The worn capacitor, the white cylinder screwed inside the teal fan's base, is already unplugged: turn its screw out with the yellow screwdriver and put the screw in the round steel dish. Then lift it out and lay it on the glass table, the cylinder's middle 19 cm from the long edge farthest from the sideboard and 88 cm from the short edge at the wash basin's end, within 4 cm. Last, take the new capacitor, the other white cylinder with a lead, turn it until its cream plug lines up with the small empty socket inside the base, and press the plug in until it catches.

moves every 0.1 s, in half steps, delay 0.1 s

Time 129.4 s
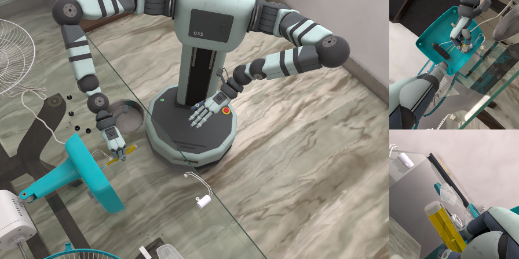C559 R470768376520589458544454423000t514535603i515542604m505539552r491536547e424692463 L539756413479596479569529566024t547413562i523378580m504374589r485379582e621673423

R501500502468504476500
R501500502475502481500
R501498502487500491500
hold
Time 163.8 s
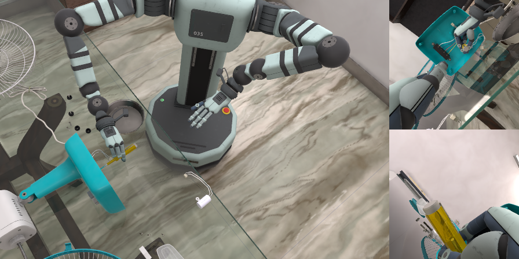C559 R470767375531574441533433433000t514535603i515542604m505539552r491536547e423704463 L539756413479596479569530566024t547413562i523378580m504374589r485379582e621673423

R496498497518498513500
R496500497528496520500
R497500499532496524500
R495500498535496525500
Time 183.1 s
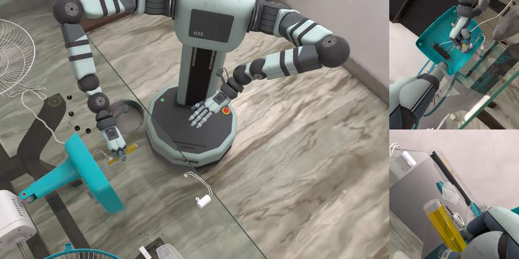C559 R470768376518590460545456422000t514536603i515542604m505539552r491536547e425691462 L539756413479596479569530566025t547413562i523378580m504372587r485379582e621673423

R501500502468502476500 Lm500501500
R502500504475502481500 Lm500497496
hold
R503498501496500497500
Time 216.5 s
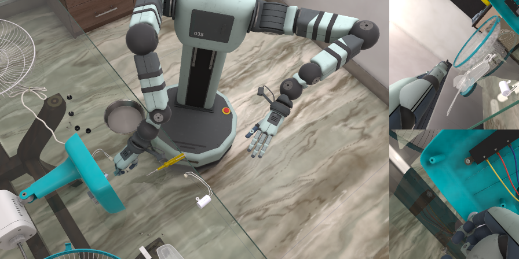C559 R472781370500600500418501443009t514524590i515555591m505537562r492534556e484681428 L578738380481592466545539580024t547413562i523378580m504374590r485379582e657682453

hold
hold
R499500503
R499502503
hold
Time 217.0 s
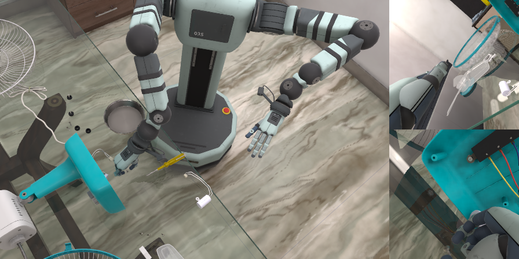C559 R472782370500600500418500443009t514524590i515555591m505537562r492534556e484681428 L579738380480592466545539580024t547413562i523378580m504374589r485379582e657682453

R498502501
hold
R497502504
R499502503
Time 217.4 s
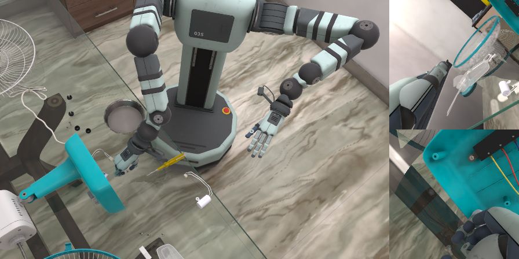C559 R472782370500600500418500443009t514524590i515555591m505537562r492534556e484682428 L579738380481592466545539580024t547413562i523378580m504374589r485379582e657682453

R499502503t500501500i500498500
Rt500504500i500495500
hold
Ri500495500
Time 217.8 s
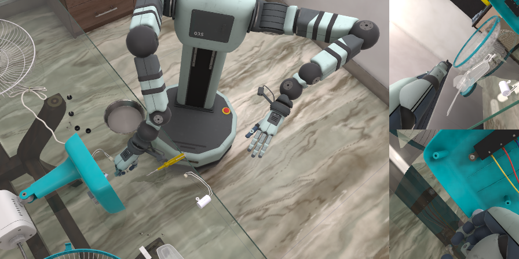C559 R472783370500600500418500443006t514526590i515552591m505537562r492534556e484682428 L579738380481592466545539580024t547413562i523378580m504374589r485379582e657682453

Rt500502500i500495500
Rt500502500i500495500
Ri500495500
Rt500503500i500495500 Lm500501500
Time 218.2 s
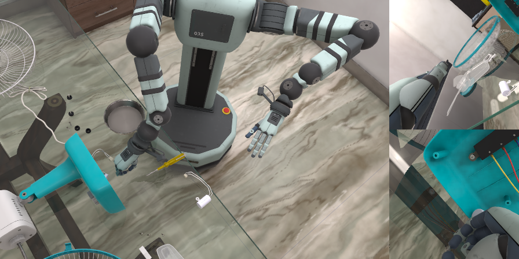C559 R472783370500600500418500443000t514529590i516546592m505537562r492534556e484682428 L579738380481592466545539580024t547413562i523378580m504374589r485379582e657682453

Rt500504500 Lm500497496
Rt500504500i500498500 Lm500497496
R498502501t500500499
Rt501502498i501497498m500500499r500500498
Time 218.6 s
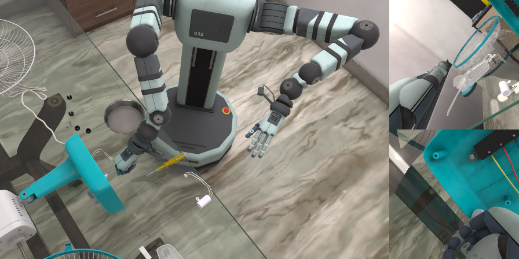C559 R472783370500600500418500443000t514531591i516543592m505537562r492534556e484682428 L579738380480592466545539580024t547413562i523378580m504374590r485379582e657682453

Rt501503498i501496498m500500497
R499500503i501496498r500500497
R499500503m500500497
R499502503m500500497r500500498
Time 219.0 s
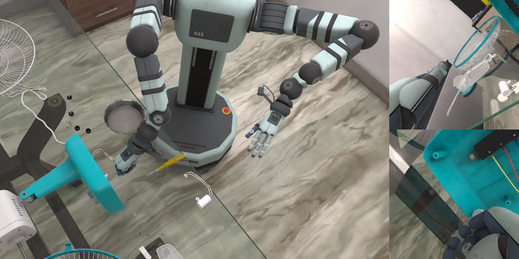C559 R472783370500600500418500443000t515531590i517543591m505537560r492534553e484682428 L579738380481592466545539580024t547413562i523378580m504374589r485379582e657682453

Rr500500498
hold
Rm500500497r500500498
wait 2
R499496503r500501498
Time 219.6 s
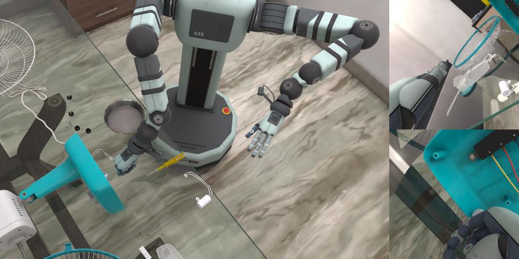C559 R472783370500600500418500443000t515531590i517542591m505537555r492534550e484682428 L579738380480592466545539580024t547413562i523378580m504374589r485379582e657682453

R499492503
R498486501
R498482501
R497480504
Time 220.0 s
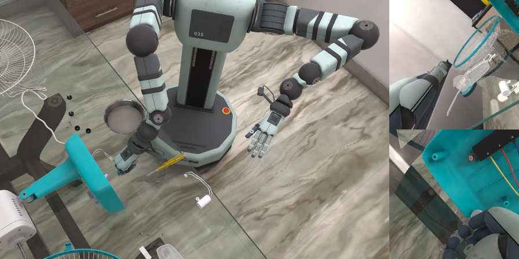C559 R472781370500600500418501443000t515531590i517542591m505537555r492535549e484681428 L578739380481592466545539580024t547413562i523378580m504374589r485379582e657682453

R497480504
R498480501 Lm500501500
R498482501t500505499i500496498r500501500 Lm500497496
R499488503 Lm500497496
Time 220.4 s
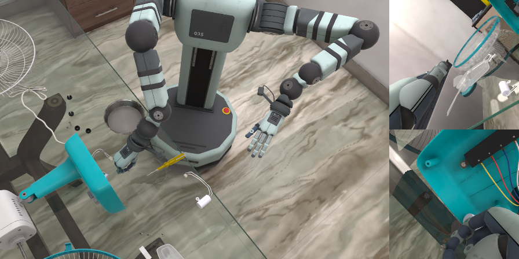C559 R472777370500600500418500443000t515531590i517542591m505537555r492535548e483678429 L579738380481592466545539580024t547413562i523378580m504374590r485379582e657682453

hold
hold
hold
R498478510
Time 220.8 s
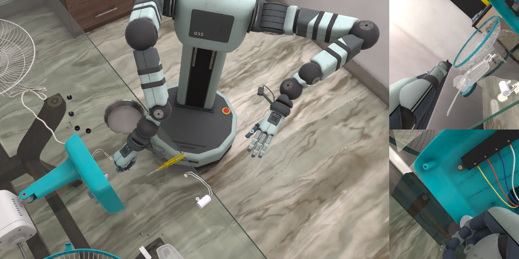C559 R472776370500600500418500443000t514531591i516542592m505537554r492536548e483677430 L579738380480592466545539580024t547413562i523378580m504374589r485379582e657682453

R496456520
R493446535
R490450552
R487468569
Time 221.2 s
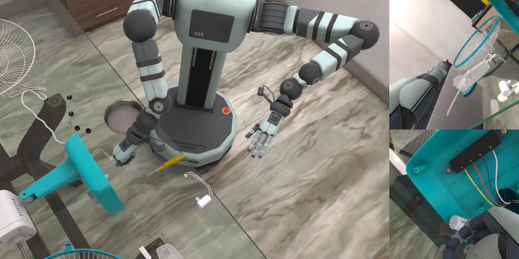C559 R471769374500600500418500443000t514531591i516543592m505537554r492536548e482670433 L579739380480592466545539580024t547413562i523378580m504374589r485379582e657682453

R486488579
R485498586
R483498587
R484498589
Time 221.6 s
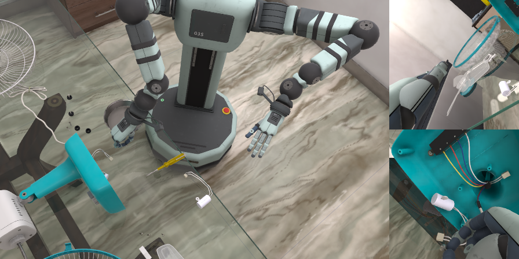C559 R469765390500600500418500443000t514531591i516543592m505537554r492536548e476660439 L579738380480592466545539580024t547413562i523378580m504374589r485379582e657682453

R484498589
R485500586
R486506576
R489516559
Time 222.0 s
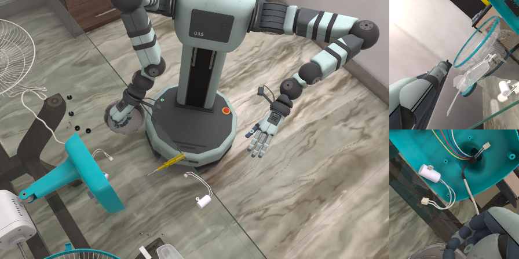C559 R466764408500600500418500443000t514531591i516543592m505537554r492536548e472655444 L579738380480592466545539580024t547413562i523378580m504374589r485379582e657682453

R493526539
R496536524
R496542515 Lm500501500
R498544510 Lm500497496
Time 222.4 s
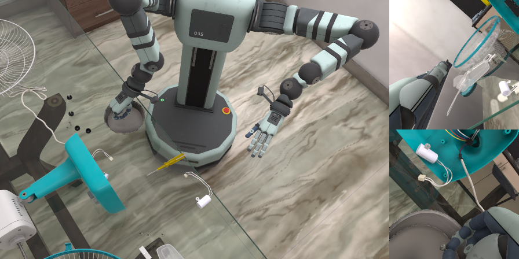C559 R464769418500600500418500443000t514531591i516543592m505537554r492536548e472658442 L578738380481592466545539580024t547413562i523378580m504374589r485379582e657682452

R497540508 Lm500497496
R499524507
hold
hold
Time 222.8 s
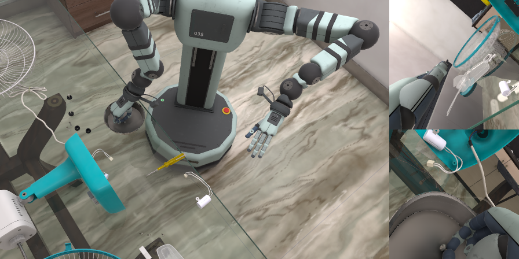C559 R464777419500600501418501443000t514531591i516543592m505537554r492536548e474665437 L578739380481592466545539580024t547413562i523378580m504374590r485379582e657682453

hold
R498502501
R498504501
R498506501
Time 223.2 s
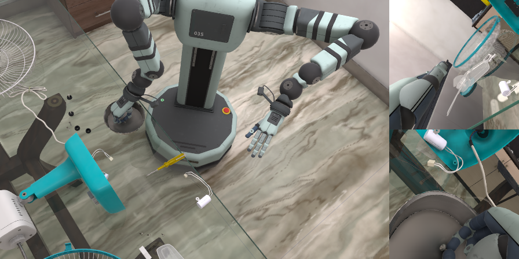C559 R464778419500600500418500443000t514531591i516543592m505537554r492536548e474665437 L579738380480592466545539580024t547413562i523378580m504374589r485379582e657682453

R499506503
R499506503
R499508503
R499498503
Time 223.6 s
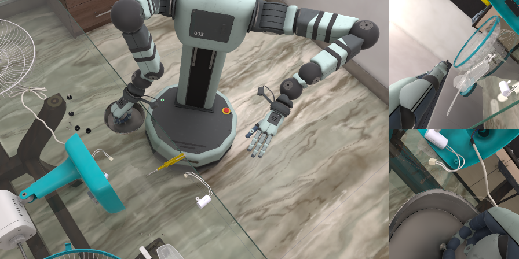C559 R464779419500600500418500443000t514531591i516542592m505537554r492536548e474666436 L579738380480592466545539580024t547413562i523378580m504374589r485379582e657682453

hold
Rt502504497
hold
hold
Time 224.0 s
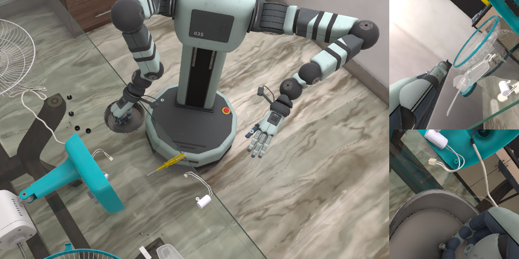C559 R464778419500600500418501443000t515531591i516542592m505537554r492536548e474666436 L578739380481592466545539580024t547413562i523378580m504374589r485379582e657682453

hold
Lm500501500
R500498500t500503499i501497498 Lm500497496
Rt500501500i500499500
